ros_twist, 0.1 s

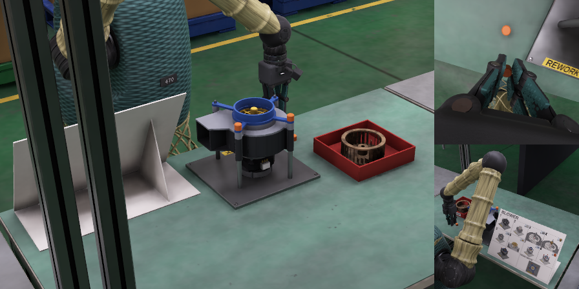R 505 144 81, 0 0 -100, -11 -99 0, 13. Base. Camera 1816 -1129 987, -68 55 -49, 64 76 -4

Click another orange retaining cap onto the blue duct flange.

twist: {linear: {x: 0.001, y: -0.120, z: 0.206}, angular: {x: 0.00, y: 0.00, z: 0.00}}
gripper: {position: 0.008}
cmd_vel: {linear: {x: 0.000, y: 0.000}, angular: {z: 0.00}}
